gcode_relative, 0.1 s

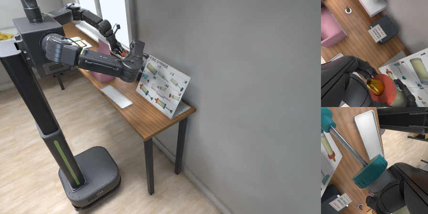R 535 -26 1114, 53 64 -56, -78 12 -62, 0, tips 13 30 102, 17 49 104, 4 35 98, -11 42 101, -23 53 91. L 492 18 1181, 28 -77 -57, -14 -62 77, 44, tips 11 -7 104, 20 -65 105, 5 -63 105, -9 -36 47, -18 -35 43. Base. Camera -60 -1092 1725, 47 60 -64, 79 -62 0

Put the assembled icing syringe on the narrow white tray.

T1 G91 G1 X1.2 Y0.6 Z0.9 A0.6 B-0.4 C-0.8 S0.0
T1 M100 (middle) 0.0 1.6 -0.1
T1 M100 (little) 0.0 -1.5 -0.8
T2 G91 G1 X0.9 Y2.2 Z-0.2 A0.3 B0.4 C0.4 S29.7
T2 M100 (thumb) 2.6 4.9 1.9
T2 M100 (index) -0.4 -1.9 1.0
T2 M100 (middle) -0.3 -2.6 1.5
